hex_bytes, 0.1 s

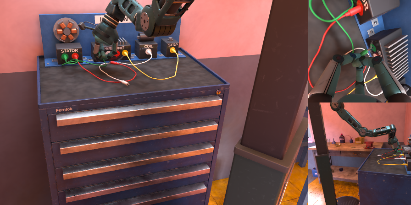R -189 407 1156, -20 91 37, 56 -20 80, 1, tips 0 -5 149, -10 -6 133, -8 5 149. Base. Camera 1418, 2 47 88, 100 -5 0

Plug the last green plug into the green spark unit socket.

800800800800800800FA1800800800800800800800800800800800800
